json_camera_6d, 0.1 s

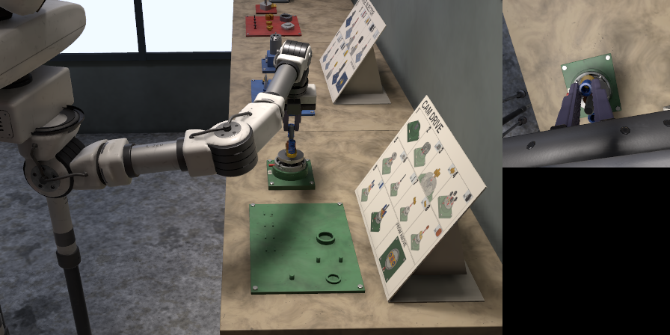R 103 -109 1662, 0 68 74, 100 0 0, 17. Base. Camera 1734, -1 -87 -49
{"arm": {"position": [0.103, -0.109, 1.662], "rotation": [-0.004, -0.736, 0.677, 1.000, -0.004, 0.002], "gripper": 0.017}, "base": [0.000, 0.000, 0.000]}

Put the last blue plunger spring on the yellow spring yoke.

{"arm": {"position": [0.103, -0.107, 1.663], "rotation": [-0.004, -0.736, 0.677, 1.000, -0.004, 0.001], "gripper": 0.011}, "base": [0.000, 0.000, 0.000]}
